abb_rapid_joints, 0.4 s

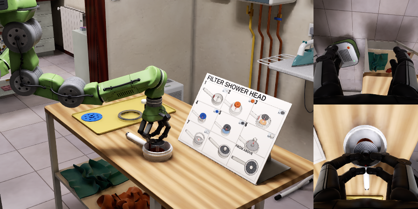R joints 55 -1 63 46 128 137 -92, 346 -578 56, 0 0 -100, -97 26 0, 17, tips 18 -16 131, 18 17 131, -18 8 127, -18 -8 127. L joints 14 -18 64 69 116 152 -93, 454 293 61, 0 0 -100, 97 -26 0, 126, tips 18 74 147, 18 -74 147, -18 -74 147, -18 74 147. Torso joints 704. Base. Camera -836 -1456 806, 75 55 -38, 59 -81 0
T_ROB_R: MoveAbsJ [55.1,-1.3,62.8,45.6,128.3,136.8,-91.7], vmax, fine, tool0;
T_ROB_R: g_MoveTo 17.4;
T_ROB_R: Set_thumb [18.4,-16.2,131.4];
T_ROB_R: Set_index [18.4,17.2,131.0];
T_ROB_R: Set_middle [-18.4,8.1,126.9];
T_ROB_R: Set_ring [-18.4,-7.9,127.0];
T_ROB_L: MoveAbsJ [14.5,-18.5,64.4,68.6,116.3,152.4,-93.4], vmax, fine, tool0;
T_ROB_L: g_MoveTo 126.1;
T_ROB_L: Set_thumb [18.4,74.0,146.6];
T_ROB_L: Set_index [18.4,-74.1,146.5];
T_ROB_L: Set_middle [-18.4,-74.1,146.5];
T_ROB_L: Set_ring [-18.4,74.1,146.5];
Set_torso [704.0];
Set_base [0.0,0.0,0.0];

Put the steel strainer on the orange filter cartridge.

T_ROB_R: MoveAbsJ [55.1,-0.9,59.5,46.8,130.6,133.5,-89.4], vmax, fine, tool0;
T_ROB_R: g_MoveTo 2.8;
T_ROB_R: Set_thumb [18.4,-9.6,127.5];
T_ROB_R: Set_index [18.4,6.4,125.3];
T_ROB_R: Set_middle [-18.4,8.0,127.0];
T_ROB_R: Set_ring [-18.4,-7.8,127.1];
Set_base [-0.1,0.0,0.0];
